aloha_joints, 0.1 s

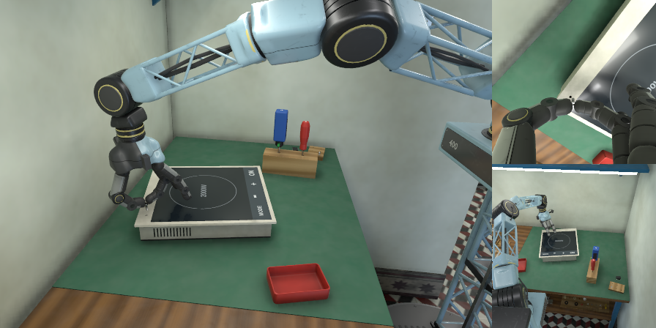R joints -20 71 -40 56 37 69 126, 927 33 103, -7 -6 -100, -76 -65 10, 1, tips 0 -15 158, 30 101 174, 0 10 160, -30 95 176. Torso joints 562. Base. Camera 685 741 557, 0 -90 -43, -100 -2 4
[-0.350, 1.232, -0.704, 0.970, 0.649, 1.210, 2.194, 0.01, 0.000, -0.015, 0.158, 0.030, 0.101, 0.174, 0.000, 0.010, 0.160, -0.030, 0.095, 0.176, 0.562, 0.000, 0.000, 0.000]

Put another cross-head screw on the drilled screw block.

[-0.335, 1.194, -0.713, 1.049, 0.650, 1.184, 2.144, 0.00, 0.000, -0.008, 0.154, 0.030, 0.098, 0.175, 0.000, 0.000, 0.154, -0.030, 0.095, 0.176, 0.561, 0.000, 0.000, 0.000]
